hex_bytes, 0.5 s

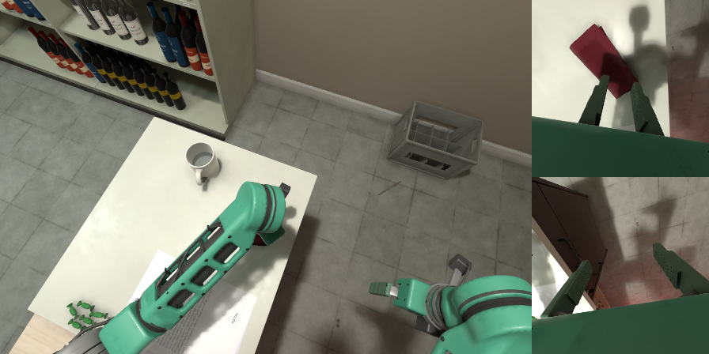R 278 584 -43, 0 100 0, 93 0 -38, 104. L -7 677 126, 2 100 5, 60 3 -80, 36. Base. Head 22 69. Camera 1551, 0 93 36, 100 0 0

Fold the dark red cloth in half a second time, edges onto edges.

80080080080080080000072E8337D4893830C23AF6800800800800800
